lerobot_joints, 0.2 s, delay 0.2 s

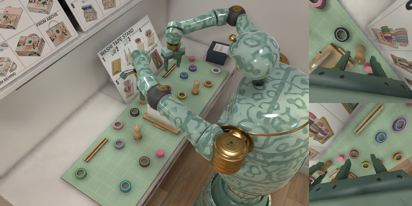R joints 118 42 -111 94 -107 96 -129, 542 -232 142, 0 0 -100, -51 -86 0, 60. L joints 102 -12 -105 36 -107 98 -127, 602 -42 80, -1 1 -100, 58 -82 -1, 60. Torso joints 254. Base. Camera 36 753 1048, 36 -58 -73, -85 -53 0
{"right_j1.pos": 118.3, "right_j2.pos": 41.7, "right_j3.pos": -110.8, "right_j4.pos": 94.3, "right_j5.pos": -107.0, "right_j6.pos": 95.8, "right_j7.pos": -129.0, "right_grip.pos": 54, "left_j1.pos": 101.6, "left_j2.pos": -12.3, "left_j3.pos": -105.3, "left_j4.pos": 36.0, "left_j5.pos": -107.1, "left_j6.pos": 98.3, "left_j7.pos": -127.4, "left_grip.pos": 54, "t1.pos": 254.0, "forward.pos": 0.0, "left.pos": 0.0, "turn_left.pos": 0.0}

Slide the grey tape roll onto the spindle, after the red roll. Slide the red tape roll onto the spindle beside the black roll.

{"right_j1.pos": 118.2, "right_j2.pos": 41.6, "right_j3.pos": -110.8, "right_j4.pos": 94.4, "right_j5.pos": -107.0, "right_j6.pos": 95.7, "right_j7.pos": -128.8, "right_grip.pos": 54, "left_j1.pos": 104.6, "left_j2.pos": -11.0, "left_j3.pos": -105.0, "left_j4.pos": 38.5, "left_j5.pos": -106.5, "left_j6.pos": 100.4, "left_j7.pos": -127.4, "left_grip.pos": 54, "t1.pos": 254.1, "forward.pos": 0.0, "left.pos": 0.2, "turn_left.pos": 0.0}
